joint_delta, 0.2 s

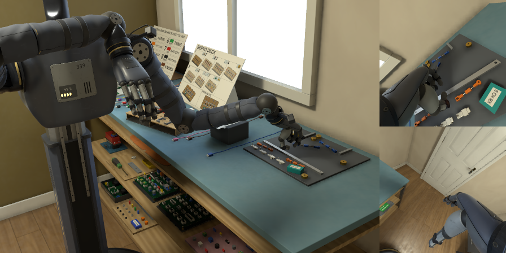R joints 113 8 -86 108 77 -96 99, 435 73 1168, 0 0 -100, 100 0 0, 96, tips 15 -12 123, 21 106 124, 4 106 125, -13 107 122, -28 104 102. L joints 4 28 40 90 -9 -86 47, 357 679 841, 0 0 -100, -4 -100 0, 8, tips 17 -30 107, 18 -64 108, 6 -44 74, -10 -40 66, -22 -39 59. Torso joints 728. Base. Camera 1358 -330 1544, -79 46 -40, 52 85 -5

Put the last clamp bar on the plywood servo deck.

L491500494494504512513500t500500500i500500500m500500500r500500500l500500499 B500500500
